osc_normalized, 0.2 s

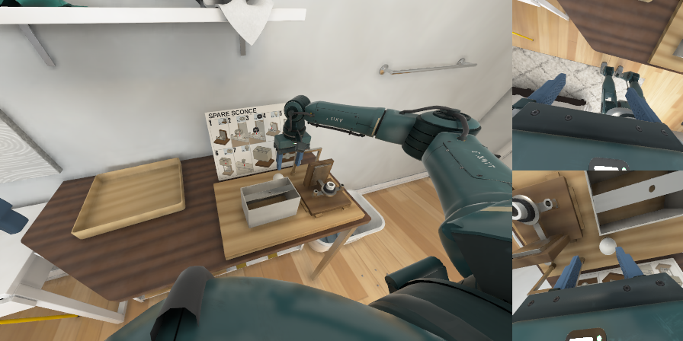R 525 -285 163, -1 0 -100, 2 100 0, 64. L 311 293 379, 0 0 -100, 0 -100 0, 110. Base. Camera 108 -25 572, 70 -23 -68, -31 -95 0

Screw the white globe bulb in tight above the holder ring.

[0.068, 0.082, -0.125, -0.002, -0.006, 0.370, -0.17, 0.000, 0.000, 0.000, 0.000, 0.000, 0.000, -1.00, 0.000, 0.000, 0.000]
